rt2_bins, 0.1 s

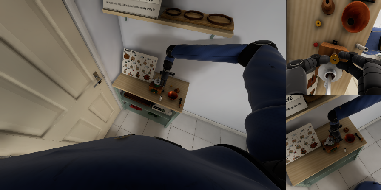R 776 -116 135, -1 1 -100, -99 12 1, 20, tips 0 -21 159, 15 23 160, -15 19 160. Base. Camera 126 4 930, 51 7 -86, 13 -99 0

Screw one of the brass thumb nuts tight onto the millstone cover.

0 128 128 128 128 128 122 240 128 132 126 128 125 126 128 125 126 128 128 128
